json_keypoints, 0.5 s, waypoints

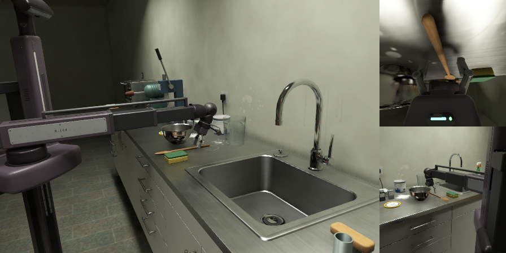R 567 537 928, -32 -24 -92, 60 -80 0, 54. Camera 1045 -699 1345, -37 90 -23, 93 37 -5
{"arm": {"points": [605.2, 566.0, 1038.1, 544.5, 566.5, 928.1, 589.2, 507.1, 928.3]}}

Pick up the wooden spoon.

{"arm": {"points": [594.9, 560.5, 1035.9, 547.3, 554.0, 923.3, 576.1, 515.8, 923.5]}}
